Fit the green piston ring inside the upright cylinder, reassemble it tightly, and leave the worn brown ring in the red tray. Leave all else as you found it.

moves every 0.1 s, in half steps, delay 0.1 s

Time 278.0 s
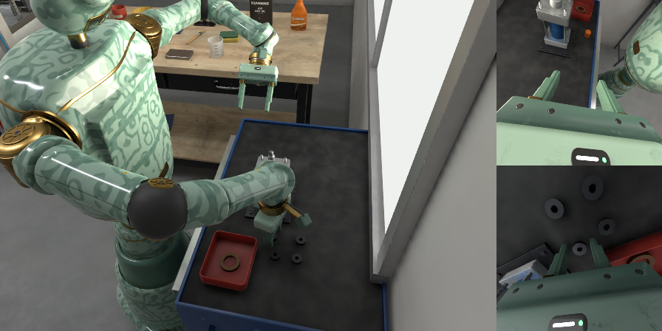C545 R507701376500600500454500411025e461612332 L496665465483564425402500522070e455623558

hold
hold
hold
R500482500500498500500
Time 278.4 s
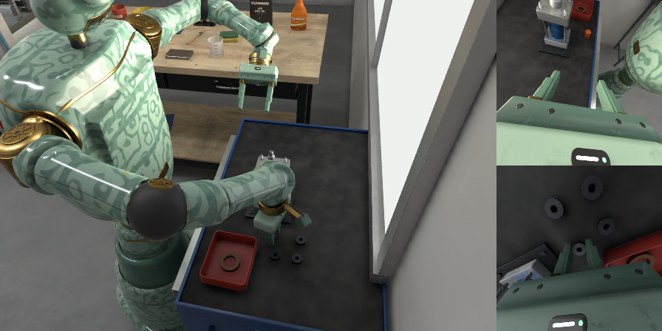C545 R507700377500600500454500411024e461612332 L496665465483564425402500522070e455623558

R500462500500494500500
R500432502500490500500
R500410506500486500500
R503392512500482500500
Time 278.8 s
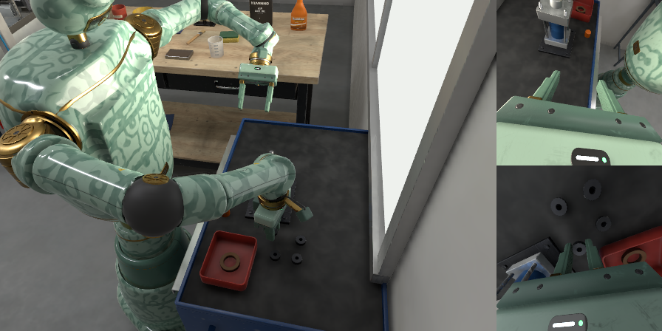C545 R507691377500600500459500409024e459604331 L496665465483564425402500522070e455623558

R507386522500480500500
R510394543500480502500
R515406563500480502500
R522436579500482500500
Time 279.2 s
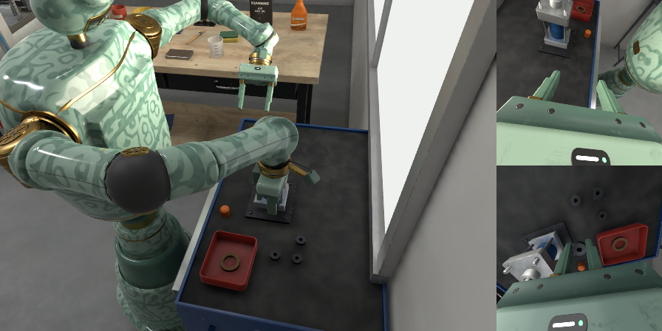C545 R509668383500600500472500404024e459592337 L496665465483564425402500522070e455623558

R524464583500484500500
R517494563500488500500
R510508539500492500500
R503510516500496498500
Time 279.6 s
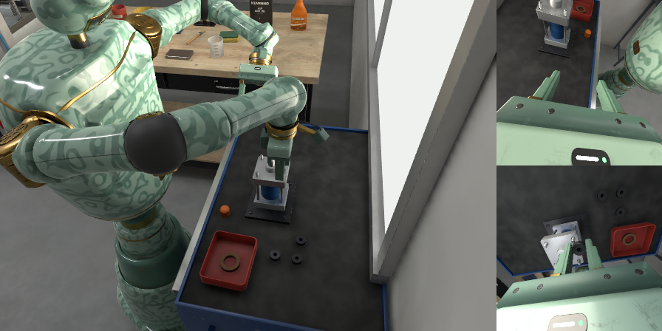C545 R513662398500600500482500402024e464592349 L496665466483564425402500522070e455623558

R500504504
hold
hold
R502502498
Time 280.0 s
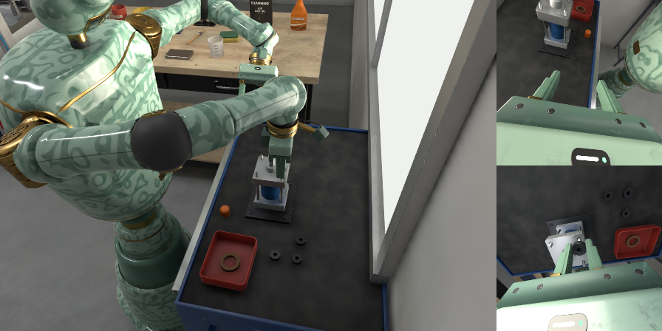C545 R513663399500600500483500401024e464592349 L496665465483564425402500522070e455623558

R502504498
R500510498
R500516500
R500520500
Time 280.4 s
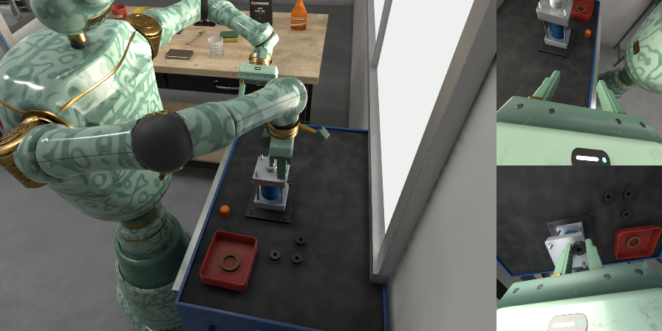C545 R514665399500600500483500401024e464593349 L496665465483564425402500522070e455623558

R500520500
hold
hold
R500500500
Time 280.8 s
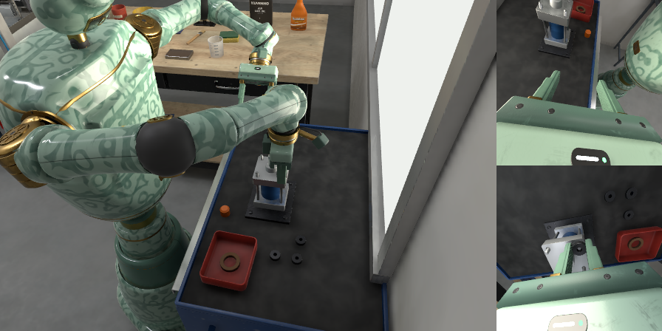C545 R514668399500600500483500401024e465595349 L496665465483564425402500522070e455623558

hold
R500500500500502500500
R500500500500514500500
R500500500500536500500
R500500500500572500500
R500500500500604500500
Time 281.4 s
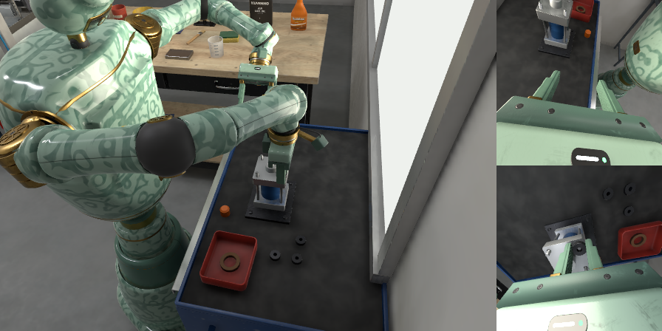C545 R514668399500600500466500406024e465595349 L496665465483564425402500522070e455623558

R500500500500620500500
R500500502500624500500
R500500502500626500500e500494504
R500500502498626500500
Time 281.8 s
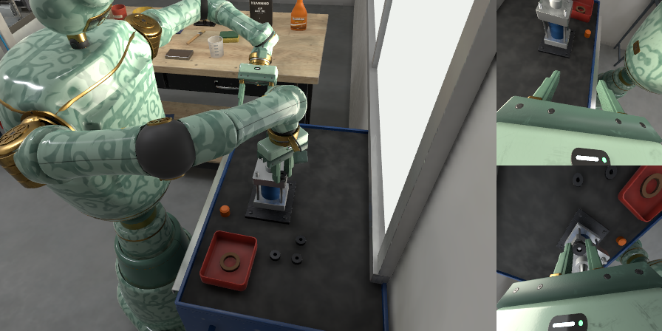C545 R513668399500600500407500464024e465595349 L496665465483564425403500522070e455623558

R502500502498626500500
R502500502500624500500
R502500502500624500500
R502500502500624500500
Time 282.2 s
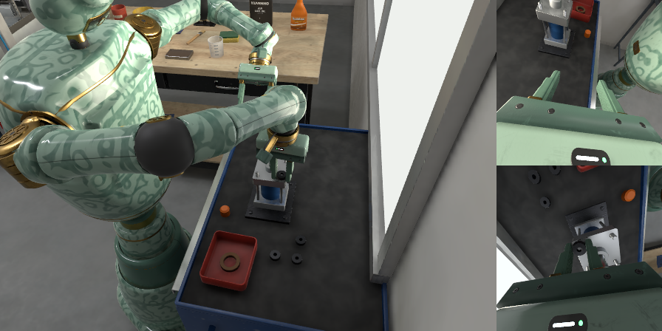C545 R513668399500600500414500551024e465595349 L496665465483564425403500522070e455623558

R504500502500624500500
R504500502498624500500
R504500500498626500500
R504500500500626500500
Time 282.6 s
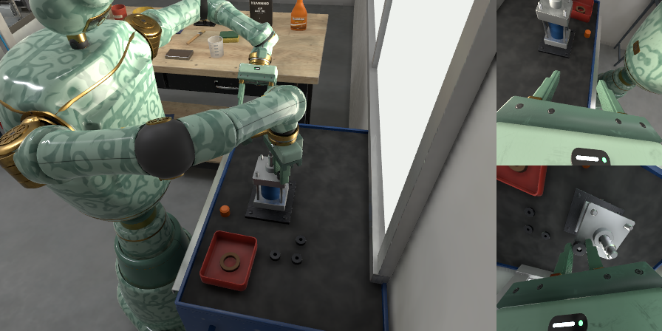C545 R513668399500600500486500599024e465595349 L495665465483564425402500522070e455623558

R504500500498626498500
R504500500498624500500
R504500500498626500500
R504500498498626500500
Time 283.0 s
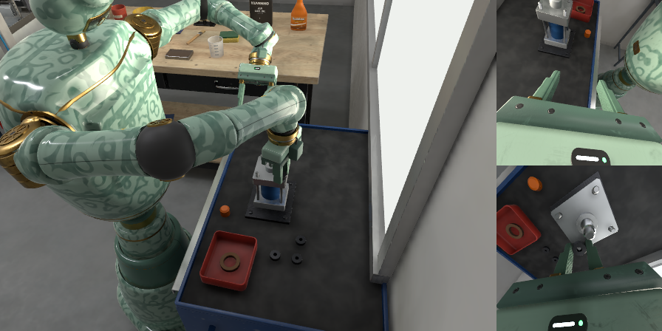C545 R513668399500600501569500573024e465596348 L496665465483564425402500522070e455623558

R504500498498626500500
R502500498498626500500
R502500498498626500500
R502500498498616500500
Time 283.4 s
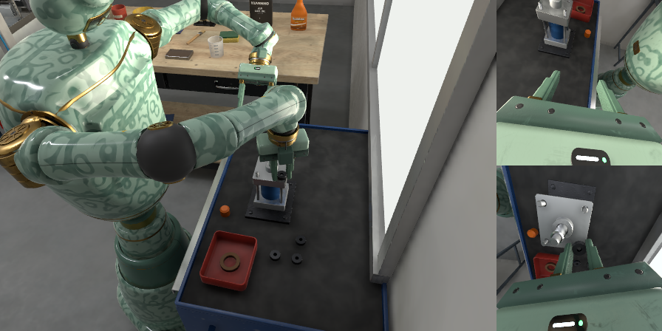C545 R513668399500600501600500491024e465597348 L496665465483564425402500522070e455623558

R502500498498574500500
R502500498500530500500
hold
hold
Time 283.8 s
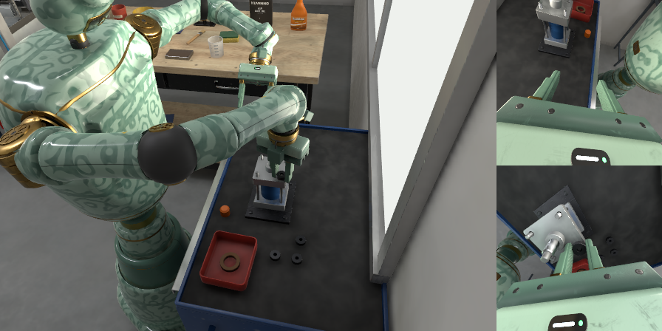C545 R514668399500600500586500448024e465598348 L496665465483564425402500522070e455623558

R500500500
hold
hold
hold
R500500500500500500500
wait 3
R500500500500498500510
R500500500500484500506
R500500498500464500500
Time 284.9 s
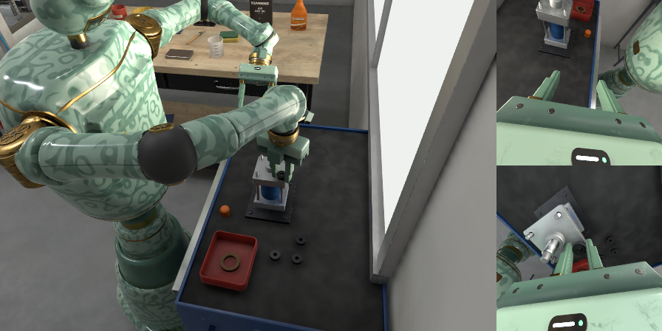C545 R514668399500600500586500450033e465598348 L496665465483564425402500522070e455623558

R500500498500428500500
R498498500500394500500
R498498500500378500500
R500500500500376500500
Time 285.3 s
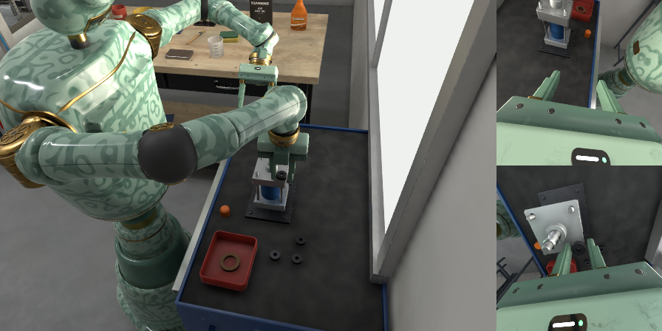C545 R514668399500600500600500506030e465597348 L496665465483564425402500522070e455623558

R500500500500376500500
R500498500500374500500
R498498500502374500500
R498498500502376500500
